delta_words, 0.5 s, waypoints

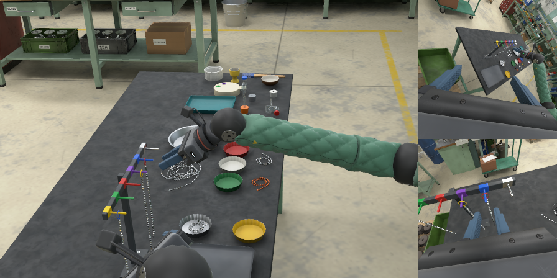R -156 761 1273, -82 56 14, 16 -1 99, 29. L -134 580 659, -34 54 77, 71 -39 59, 110. Camera 1050, -3 48 88, 100 5 0

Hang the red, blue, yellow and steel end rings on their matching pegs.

R left 4 down 2 away 1 tipaway 0 L right 1 up 1 tipaway 0
